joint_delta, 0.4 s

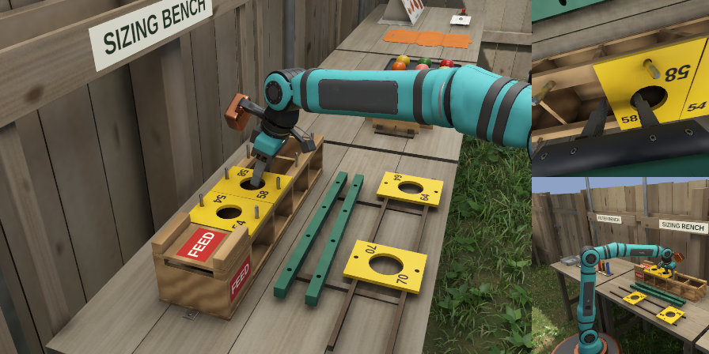R joints -1 5 97 8 61 -27, 771 37 119, 28 13 -95, -42 91 0, 46. Camera -2 736 718, 64 -59 -50, -69 -73 -2

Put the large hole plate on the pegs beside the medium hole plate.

R509491466500544497500
